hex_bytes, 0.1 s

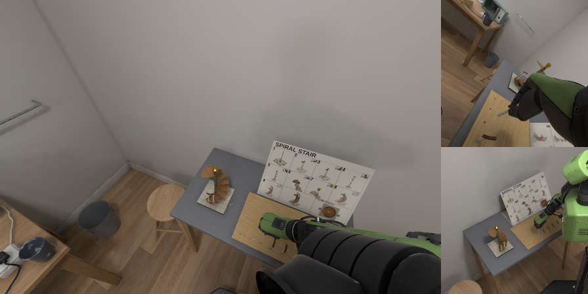R 171 693 234, 3 98 17, -85 -7 52, 0, tips 15 39 124, 16 56 125, 6 44 68, -10 41 60. Base. Head -29 46. Camera 854, 0 72 70, 100 0 0

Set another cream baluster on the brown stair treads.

800800800800800800FFF800800800800800800800800800800800800800800804800800
